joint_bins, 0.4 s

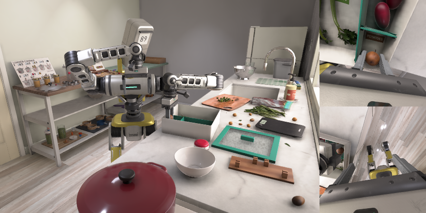R joints 125 8 -79 98 -53 98 -84, 276 39 215, 0 0 -100, 0 -100 0, 110. L joints 103 60 -84 133 106 -98 134, 308 204 69, 0 0 -100, 87 -49 0, 37. Torso joints 352. Base. Camera 1363 49 504, -94 9 -33, 10 100 0

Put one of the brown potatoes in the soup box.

128 128 128 128 128 128 128 255 113 131 111 135 102 145 129 80 128 128 128 128
